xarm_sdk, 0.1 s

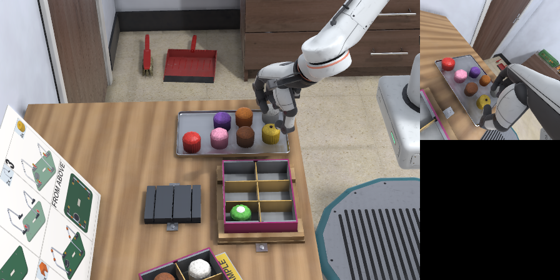R 483 103 65, 6 1 -100, 42 -91 1, 28, tips 23 32 155, 24 101 157, 9 62 105, -14 57 94, -30 55 85. Camera 620 1340 1051, 1 -76 -64, -100 1 -2
arm.set_servo_cartesian([482.8, 102.6, 64.6, 179.3, -3.4, 25.0])
arm.set_gripper_position(174)
arm.move_thumb(23.4, 31.9, 154.6)
arm.move_index(23.6, 100.6, 156.7)
arm.move_middle(9.0, 61.7, 105.4)
arm.move_ring(-14.1, 57.0, 93.7)
arm.move_little(-30.4, 55.3, 84.6)

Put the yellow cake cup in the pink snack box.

arm.set_servo_cartesian([482.7, 98.1, 58.0, 178.8, -3.1, 22.9])
arm.move_thumb(23.6, 31.7, 154.4)
arm.move_middle(9.0, 61.7, 105.5)
arm.move_ring(-14.2, 56.9, 93.7)
arm.move_little(-30.2, 55.4, 85.0)
